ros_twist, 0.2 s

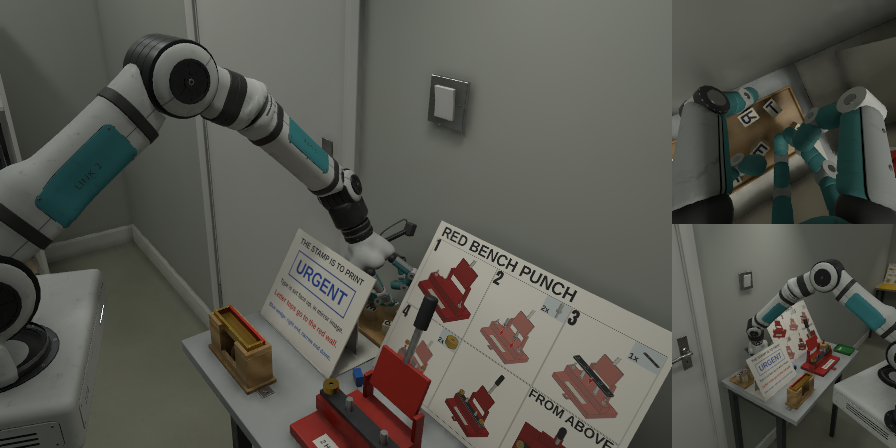R 687 221 66, 37 -25 -90, -80 -57 -17, 32, tips 0 -59 147, 25 -8 108, 6 2 144, -6 2 143, -26 -9 108. Base. Camera 322 -639 687, 25 86 -44, 96 -27 2

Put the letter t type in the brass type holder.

twist: {linear: {x: -0.004, y: -0.004, z: -0.010}, angular: {x: -0.06, y: 0.00, z: 0.21}}
gripper: {position: 0.017}
thumb: {thumb_x: 0.000, thumb_y: 0.000, thumb_z: 0.000}
index: {index_x: 0.000, index_y: 0.000, index_z: 0.000}
middle: {middle_x: 0.000, middle_y: 0.000, middle_z: 0.000}
ring: {ring_x: 0.000, ring_y: 0.000, ring_z: 0.000}
little: {little_x: 0.000, little_y: 0.000, little_z: 0.000}
cmd_vel: {linear: {x: 0.000, y: 0.000}, angular: {z: 0.00}}
